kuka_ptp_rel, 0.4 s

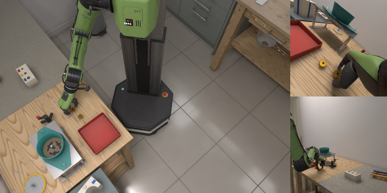R joints -15 24 117 -71 41, 398 -305 18, 0 0 -100, 88 -48 0, 23, tips 15 21 124, 15 74 126, 7 44 72, -10 40 64. Torso joints 817. Base. Camera 808 159 1166, -43 -7 -90, -15 99 -1

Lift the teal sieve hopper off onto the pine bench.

PTP_REL {A1 0.96, A2 1.17, A3 4.14, A4 -6.02, A5 2.54}
GRIP(35.9)
SET_thumb({thumb_x -0.1, thumb_y -12.0, thumb_z 0.0})
SET_index({index_x 0.0, index_y 11.6, index_z -1.0})
SET_middle({middle_x 0.0, middle_y -0.3, middle_z 1.0})
SET_ring({ring_x 0.0, ring_y 0.1, ring_z 1.1})
